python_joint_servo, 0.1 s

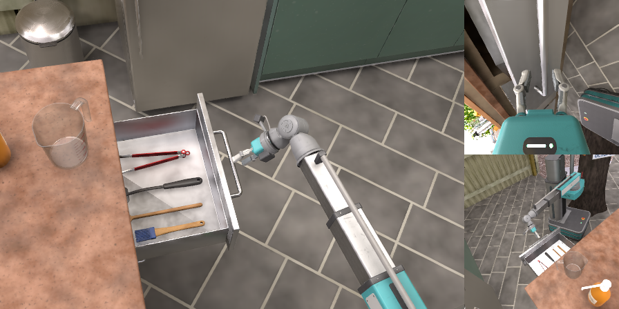R joints 102 159 153 44 -83 7, 17 -826 139, 65 -26 -71, -66 26 -70, 34. Torso joints 414. Camera 573 -318 1504, -35 -34 -87, -81 58 9
arm.servo_j([1.774, 0.159, 0.153, 0.771, -1.450, 0.124])
arm.gripper.move(0.034)
torso.move(0.414)

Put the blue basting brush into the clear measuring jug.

arm.servo_j([1.773, 0.159, 0.153, 0.773, -1.449, 0.124])
torso.move(0.438)
